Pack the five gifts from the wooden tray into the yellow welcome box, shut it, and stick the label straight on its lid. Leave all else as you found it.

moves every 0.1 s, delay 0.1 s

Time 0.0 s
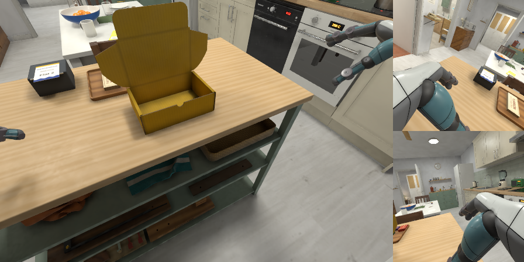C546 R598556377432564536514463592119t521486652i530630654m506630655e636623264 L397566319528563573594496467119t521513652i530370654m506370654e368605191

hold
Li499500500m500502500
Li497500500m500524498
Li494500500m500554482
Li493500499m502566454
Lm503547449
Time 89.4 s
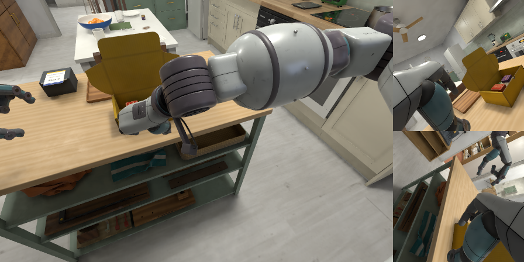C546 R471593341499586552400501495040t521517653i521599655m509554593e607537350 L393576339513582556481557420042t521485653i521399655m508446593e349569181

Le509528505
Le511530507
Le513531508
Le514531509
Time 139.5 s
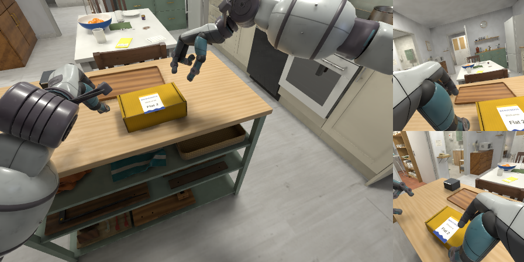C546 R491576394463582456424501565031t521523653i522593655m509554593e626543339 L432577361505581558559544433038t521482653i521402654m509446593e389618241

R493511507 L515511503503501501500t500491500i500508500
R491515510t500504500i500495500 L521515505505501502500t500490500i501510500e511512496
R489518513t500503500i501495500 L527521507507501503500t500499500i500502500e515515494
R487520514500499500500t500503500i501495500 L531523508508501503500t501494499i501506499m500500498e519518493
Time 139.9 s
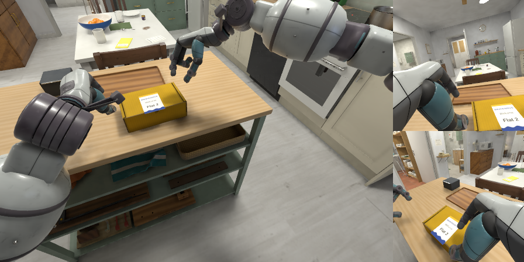C546 R489580397464582455424501565024t521527653i522588655m509554593e623545341 L438581362504579562558549434025t521473653i522410655m509446593e392621240

R486521514t500503500i501495500 L533524507508501503500t500501500i500502500m500500501e522519493
R485522514t500503500i500495500 L534525507508501503500t500497500i500503500m500500501e523519492
R487521513t500504500i500495500 L532525510507501503500t500497500i500503500m499500500e523517494
R488521512t500504500i500495500 L530525512506501503500t500500501i500500501m500499500e522515497
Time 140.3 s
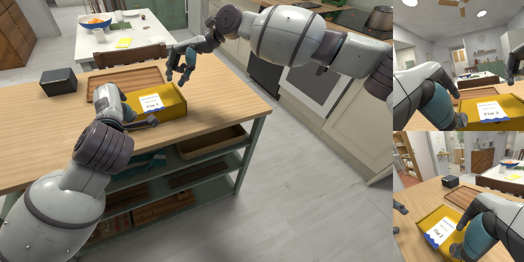C546 R483589402464582455423501564018t521531653i523582655m509554593e616549344 L451590365501572570554558440021t521471653i522413654m509446593e401629237

R490522510t500504500i501495500 L526524515505501502500t500499500i500501500e521512500
R493523507t500504500i501495500 L522523517t500493499i501507499m500500498e519510503
R496520504501500500500t500504500i501495500 L517520520t500499500i500501500m500500501e517506506
R499518501t500504500i500495500 L512519520501500500500e514504508
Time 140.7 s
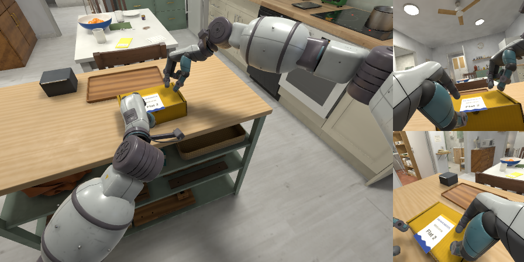C546 R479597406464582455423502564011t522535653i524577655m509554593e610553347 L461599371499567574552564443019t522470653i523415655m509445592e410634237

R500512501t500504500i500496500 L506513517e507501507
R500509500t500504500 L500508513
R500504500t500504500 L497502509
R500503500t500504500 L497501505
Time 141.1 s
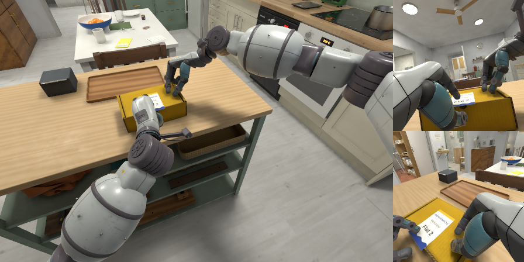C546 R478604407464582455423501564003t522540653i524571655m509554593e609555347 L465606379499566575552565444018t521469653i523415655m509445593e414635240

Rt499505500 L499500502
Rt499503499i500497499
Rt499508498i501492498m500500497
Rt500513496i502487496m500499496
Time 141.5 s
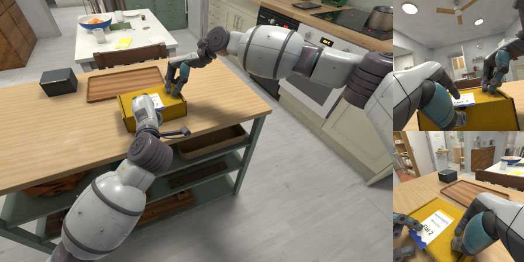C546 R478604407464582455423501564000t523542654i524571655m509554593e609555347 L465606381499566575552564444018t521469653i523415655m509445593e414635241

Rm500500496
Rt498499501i499507502m500500503
Ri499507502m500501504
Rt498498501 L499500500
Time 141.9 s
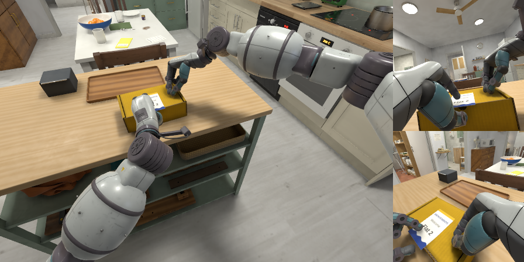C546 R478604407464582455423501564000t523547652i525565654m509554589e609555347 L465606381499566575552564444018t521469653i523415655m509445593e414635241

hold
L500500500
Rt497497501
Ri500502500
L499500502
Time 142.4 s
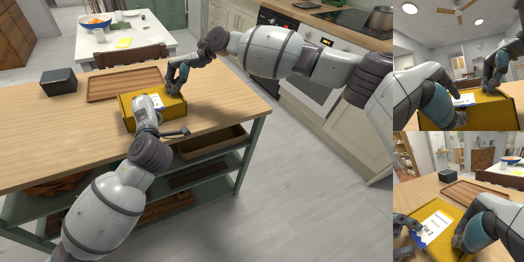C546 R478604407464582455423501564000t523547653i524570655m509555593e609555347 L465606380499566575552564444018t521469653i523415655m509445593e414635241

Rt496496500i500501500 L497500505
L497499506
Ri500499500 L498498505
Rt496496501 L499497504
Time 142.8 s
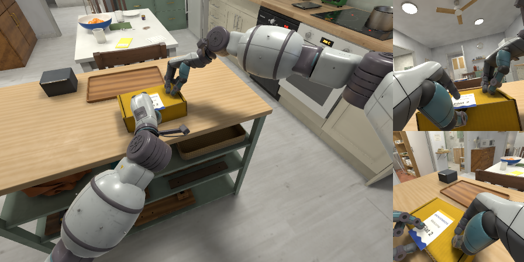C546 R478604407464582455423501564000t522547653i524571655m509555593e609555347 L464606382499566575552564444018t521469653i523415655m509445593e414634241

Rt498500500i500498499 L499495502
Rt500504499i501494498m500500497 L499493501
Rt499499500i500501500m499500500 L499491501
Rt498498501m500500501 L500492502
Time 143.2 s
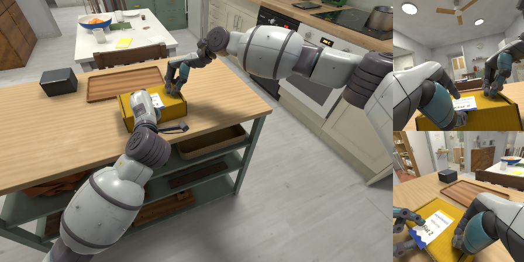C546 R478604407464582455423501564000t523548653i525567654m509555591e609556347 L463603383499566575552565444018t521469653i523415655m509445593e414634243

Ri499503501 L499494502e498496505
Rt497497501 L499496502e497496504
hold
Rt497497500
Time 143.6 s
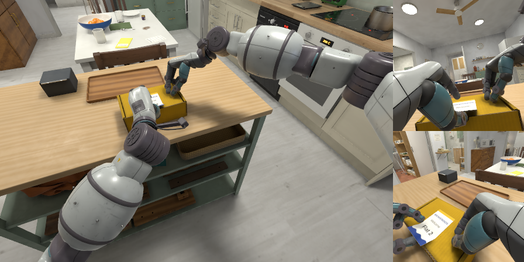C546 R478604407464582455423501564000t523547653i524571655m509555593e609556347 L463601384499566575552564444018t521469653i523415655m509445593e413632245

Rt496496501
hold
L500499501t500496500i500504500
Lt500495500i501506500
L500499502t500495500i501506500
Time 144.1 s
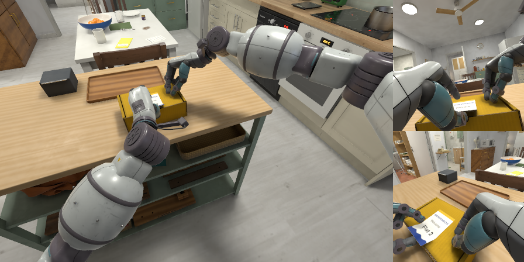C546 R478604407464582455423501564000t522547653i524571655m509555593e609556347 L463601384499566575552564444017t521468653i523416655m509445593e413632245

Rt496495500 L500499503t500495500i501506500
L500499503t500496500i501505500
L500500502t500495500i501505500
Rt495495501 L500501501t500495500i501505500
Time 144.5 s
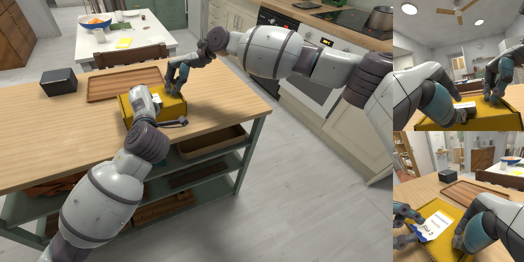C546 R478604407464582455423501564000t522546653i524571655m509555593e609556347 L463600384499566575552564444007t522462653i524424655m509445593e413632246

L501502500t500495500i500505500
Rt495496501 L502503499t500495500i500505500
L502503499t499495500i500506500
L502502499t500495500i501506500
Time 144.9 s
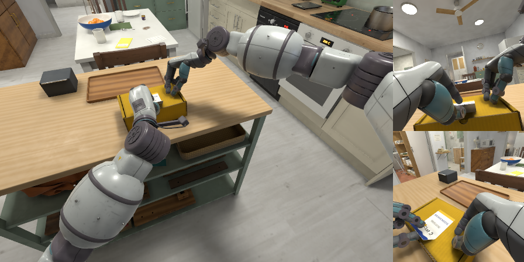C546 R478604407464582455423501564000t522546653i524571655m509555593e609556347 L463601385499566575552564444000t522457653i524429655m509445593e414632246

L502502499t500495500
L501502499t500498499
Lt501493497i501509497m500500498
Lt501487495i502514495m500501496
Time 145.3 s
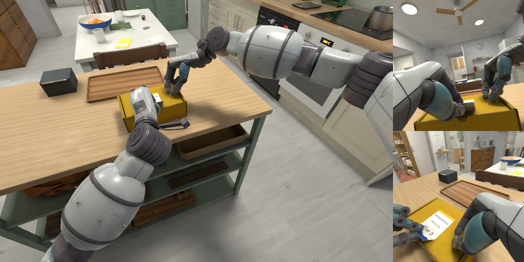C546 R478604407464582455423501564000t521546653i524571655m509555593e609556347 L464601384499566575552564444000t521452654i525433656m509445593e414633245

Lt501488496i502512496
Lt501488496m500500496
Lt501488496i502512496m500500496
Lm500500496
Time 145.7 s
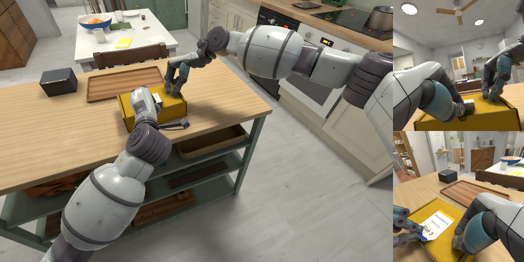C546 R478604407464582455423501564000t521546653i524571655m509555593e609555347 L464602384499566575552564444000t521451653i525435655m509446590e414633245

Rt495496501 Lm500500496
L500498501t501490497i501509497m500500496
L500496502t501493498i501506498m500500496
L499494502t501492498i501507498m500500496
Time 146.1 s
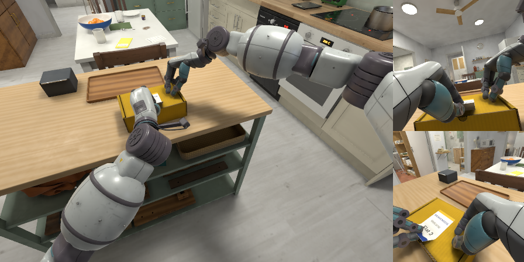C546 R478604407464582455423501564000t521546653i524571655m509555593e609555347 L464601384499566575552564444000t521451653i525436655m509446584e414633245

L499494503t501493498i501506498m500499497
Rt496496501 L499494503m500499498
L499494503m500499498
L499495503m500499499
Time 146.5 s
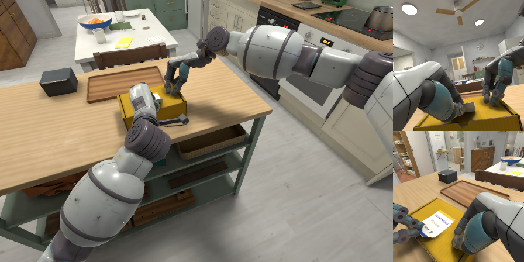C546 R478604407464582455423501564000t521546653i524571655m509555593e609555347 L464599385499566575552564444000t521451653i525435655m509445580e414632247

Rt496495501 L500497502
hold
L500500501
Rt496495500
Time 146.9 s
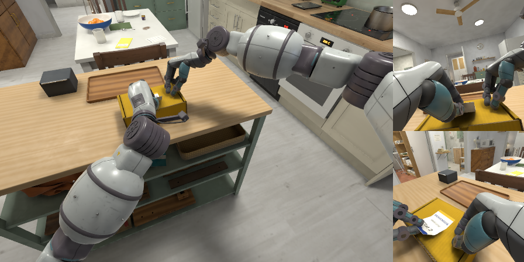C546 R478604407464582455423501564000t521546654i524571655m509555593e609555347 L463597385499566575552564444000t521451653i525435655m509444578e414631248

hold
L500500501
L499498502e497497503
L499494504501500501500e497495505
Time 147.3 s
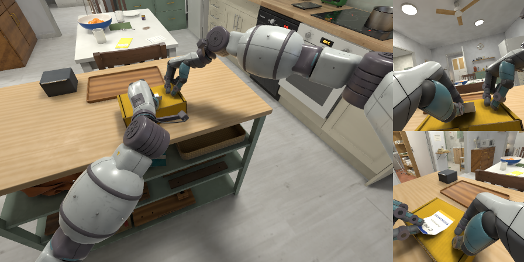C546 R478604407464582455423501564000t521546653i524571655m509555593e609555347 L463597386499566575552564444000t521451653i525435655m509444578e414631248

L498491506e498495507
L498489507502499501500e500495507
Rt496496501 L498488508503499501500
L498486507504500501500
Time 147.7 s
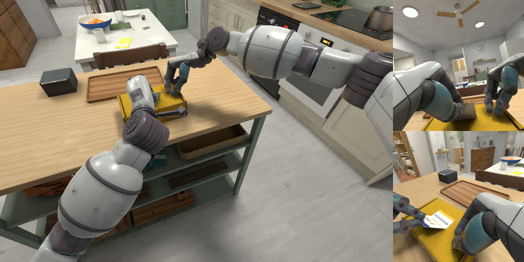C546 R478604407464582455423501564000t521545653i524571655m509555593e609556347 L462593388498564576551566446000t521451653i525435655m509444578e413629250

L497484506504500502500t502492498i502509497
Rt496499500 L496482507505499502500t502489496i502510496
L495485510506499503500t501492498i501509497
Rt496499500 L494488512507500503500t501494498i500507498
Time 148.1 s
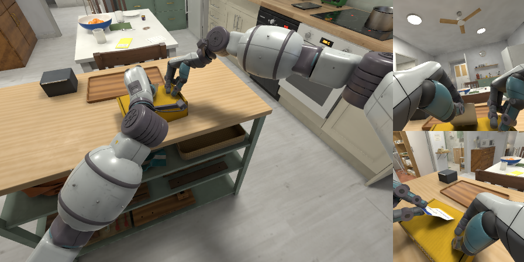C546 R478604407464582455423501564000t521544654i524571655m509555593e609556347 L461586391496559580550571450000t521450653i526435655m509444578e414628253

Rt496500500 L493489513507499503500i501507498e496496505
L494491511506499502500t502494498
L495494508504500502500t502493498
Rt497500500 L497497505502500501500
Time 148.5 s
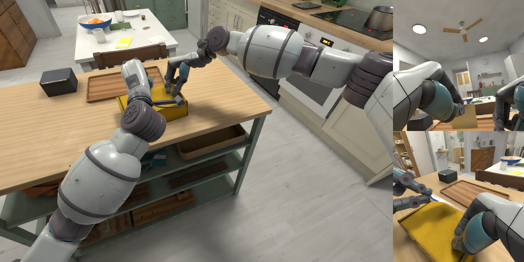C546 R478603407464582455423501564000t521544654i524571655m509555593e609555347 L458582396493553585548577457000t521452653i525437655m509444578e413626255

Rt497501499
hold
hold
hold
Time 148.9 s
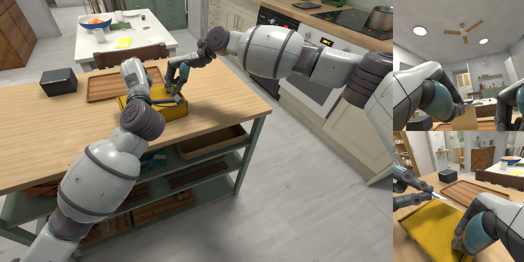C546 R478604407464582455423501564000t521544653i524571655m509555593e609555347 L458581397492551586547578458000t521452653i525437655m509444578e412626256

Rt497502500 L502504500501498498500
L504508499501496496500
L506514498500496496500t502491497
Rt497503499 L506517496500497497500i500504498
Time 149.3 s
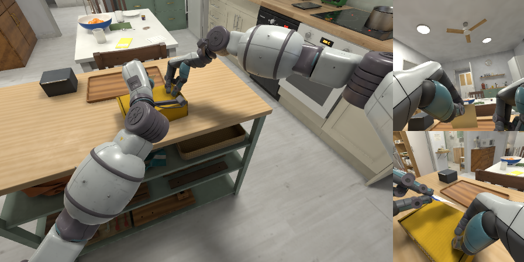C546 R478603407464582455423501564000t521544654i524571655m509555593e609555347 L458582396491550586550577460000t521452653i525437655m509444578e416628255

L505519493499498498500e507509491
L505517491498499498500e503506491
L505517491495500497500
L505517492493500497500
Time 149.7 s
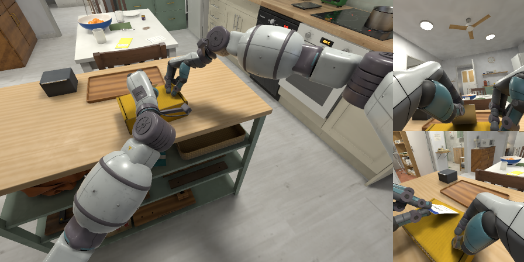C546 R478604407464582455423501564000t521545654i524571655m509555593e609555347 L461590393491553585555574460000t521453653i525438654m509444578e419631252

L504517494491500496500
Rt497503499 L503518495490500495500
L501515498491500495500t503489497
L500511499493500496500t503490497e500498503
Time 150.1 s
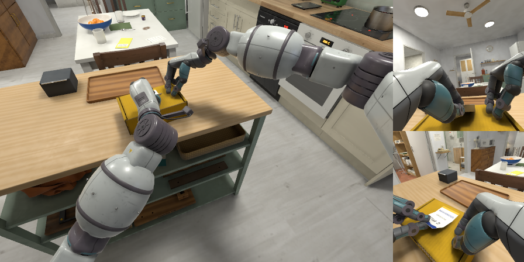C546 R478604407464582455423501564000t521545654i524571655m509555593e609555347 L463598390495563577559564451000t521453653i525438654m509444578e421633250

L499505500495500498500e498497504
Rt496504498
hold
hold
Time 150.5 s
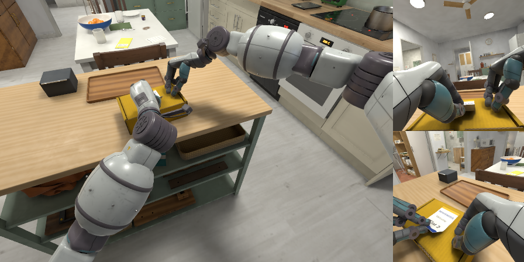C546 R478604407464582455423501564000t521546653i524571655m509555593e609555347 L463600389497567574561560448000t521453653i525438654m509444578e422633251

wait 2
R500497501
R497491502t497502500
R482488506500498500500t500500501
R467490511500497500500t503498501 L500500500
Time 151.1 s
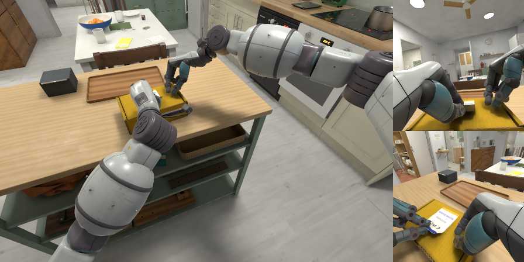C546 R478602407464582455423501564000t518548652i524571655m509555593e609555347 L463600389497567574561560448000t521453653i525438654m509444578e422633251

R458495511500497500500t503498501e459499516
R458499508500498500500e461499514
R461502501t501499500e467500510
R467505496e475502507 Li500502499
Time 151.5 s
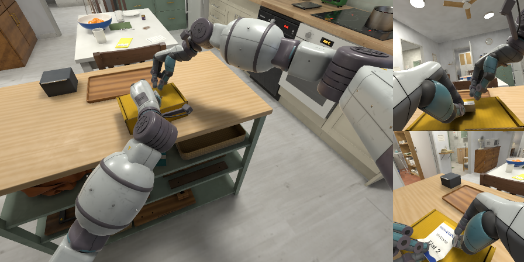C546 R463599411466582453420501560000t521546653i524570655m509555593e593555353 L463600389497567574561560448000t521453653i525438654m509444578e422633251

R479508495501500500500
R492512497
R499510500 Lt503489497i500503499
R500508500 Li500502499
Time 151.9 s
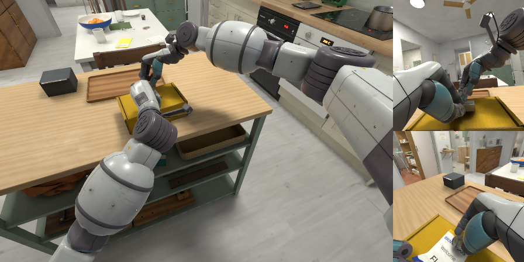C546 R453602410467582453420501560000t521546653i524570655m509555593e586556355 L463599389497567574561560448000t521453653i525438654m509444578e422633251

R499507499
R499506499 Lt503490497
Rt497499500
hold
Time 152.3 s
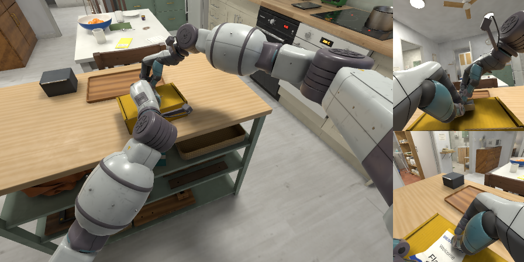C546 R453603410466582454420501560000t524547653i524570655m509555593e586557355 L463599389496567574561560448000t521453653i525437654m509444578e422633251

Rt496499501
R499503499t495498501
R499499499
R499496499t495498500
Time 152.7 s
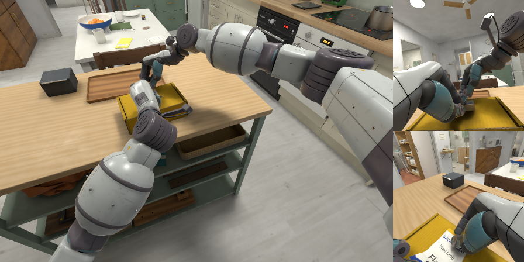C546 R453603410466582454420501560000t523547653i524570655m509555593e586557355 L463599389497567574561560448000t521453653i525437654m509444578e422633251

R500493500t496498500
R501491500
R501491500t502500500
R500495500t503501500
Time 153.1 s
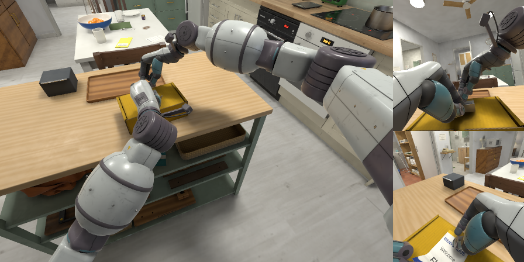C546 R453601410466582454420501560000t518545654i524570655m509555593e586556354 L463600389497567574561560448000t521453653i525437654m509444578e422633251

hold
hold
hold
R493503493
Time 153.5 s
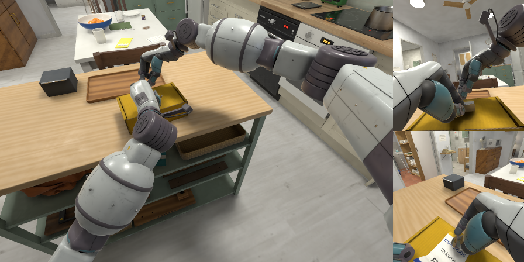C546 R453599410466582454420501560000t521545654i524570655m509555593e586555355 L463599389497567574561560448000t521453653i525437654m509444578e422633251

R486506487e496500501
R488510490e495501501
R496510497
R501509500
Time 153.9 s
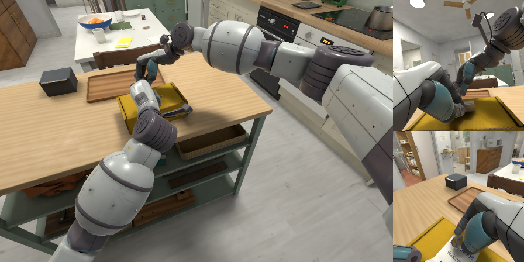C546 R449602406466582454420501560000t521546654i524570655m509555593e585555355 L463599389497567574561560448000t521453653i525437654m509444578e422633251

R501506500
hold
R499504500t498499500
R499499500t497499500
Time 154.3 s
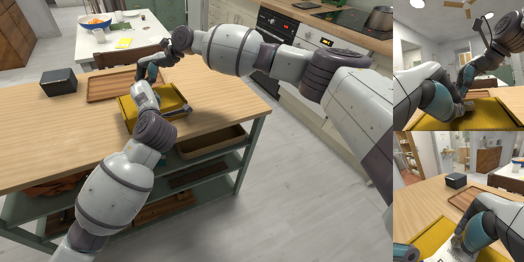C546 R449603407466582454420501560000t523547653i524570655m509555593e585557355 L463600389497567574561560448000t521453653i525437654m509444578e422633251

R501494500t497499500
R508491504t497499500
R516492508t500499500
R520498510t501500500 Lt503489496
